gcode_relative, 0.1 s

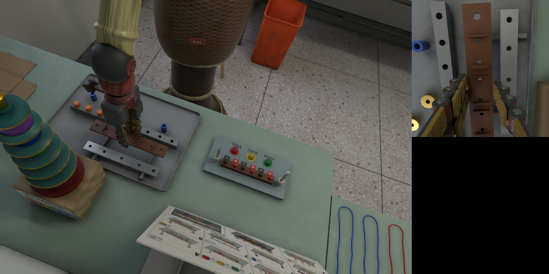R 621 -159 77, -1 0 -100, 96 -28 0, 35. Base. Camera 1016 -1 743, -53 8 -84, -6 99 13

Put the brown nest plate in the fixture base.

G91 G1 X1.3 Y12.9 Z17.0 A0.0 B0.0 C0.0 S22.6
